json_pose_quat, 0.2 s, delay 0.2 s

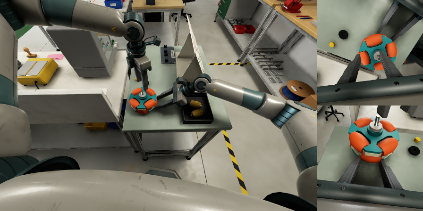R 518 73 25, -7 76 -64, 100 9 0, 55. L 544 155 138, 0 0 -100, -75 -66 0, 56. Base. Head 8 56. Camera 126 10 589, 55 8 -83, 15 -99 0
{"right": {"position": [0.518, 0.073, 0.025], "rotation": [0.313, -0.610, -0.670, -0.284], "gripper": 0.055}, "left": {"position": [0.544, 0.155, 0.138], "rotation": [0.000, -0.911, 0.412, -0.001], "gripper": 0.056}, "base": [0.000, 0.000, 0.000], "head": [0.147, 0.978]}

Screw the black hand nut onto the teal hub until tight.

{"right": {"position": [0.518, 0.074, 0.025], "rotation": [0.315, -0.608, -0.671, -0.283], "gripper": 0.045}, "left": {"position": [0.627, 0.166, 0.103], "rotation": [-0.001, -0.993, 0.115, 0.000]}}
